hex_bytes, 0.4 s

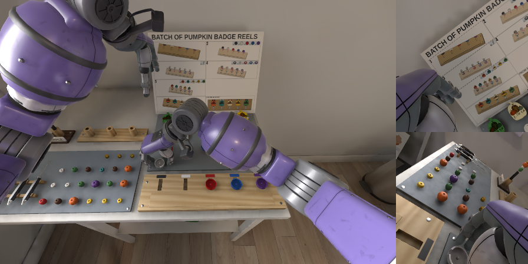R -121 458 260, 0 100 0, -100 0 6, 41, tips 15 19 124, 23 74 125, 6 75 125, -10 41 66. L -126 240 386, 0 100 -1, 0 -1 -100, 96, tips 15 12 123, 21 -106 124, 4 -106 125, -13 -107 122. Base. Head 0 50. Camera 476, 0 77 64, 100 0 0

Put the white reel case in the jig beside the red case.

800800800800800800B6080085E8008007A78008007A0800800800800800800800800800800000800800800800800800800800800800800800800800800800800
